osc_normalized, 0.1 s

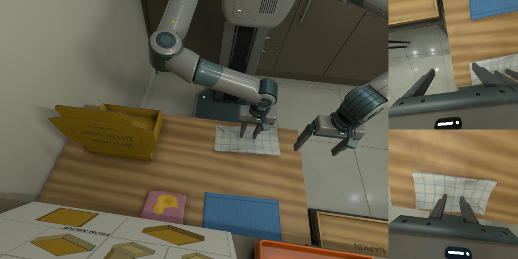R 560 28 41, 0 0 -100, 2 -100 0, 41. L 643 245 132, 0 0 -100, 0 -100 0, 120. Base. Camera 1050 -135 835, -52 -6 -85, -13 99 1

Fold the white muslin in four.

[0.001, -0.001, -0.029, 0.000, 0.000, 0.000, 0.36, 0.002, 0.002, -0.001, 0.000, 0.000, 0.000, -0.87, 0.000, 0.000, 0.000]
